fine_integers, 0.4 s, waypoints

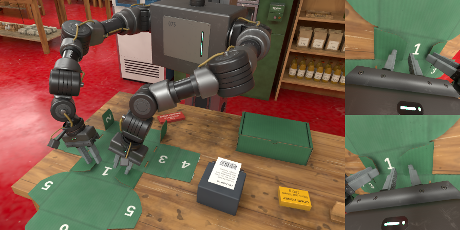R 632 -53 31, -9 33 -94, 25 -91 -34, 32. L 604 53 31, 9 -33 -94, 25 -91 34, 32. Base. Camera 1038 535 665, -69 -45 -56, -55 83 1
63186,-5349,3113,-27703,-3721,604,3233,60395,5273,3070,27708,3714,690,3213,0,0,0

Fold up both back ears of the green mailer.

63450,-5975,6105,-27716,-3709,607,3221,60222,5756,6044,27732,3736,582,3199,0,0,0
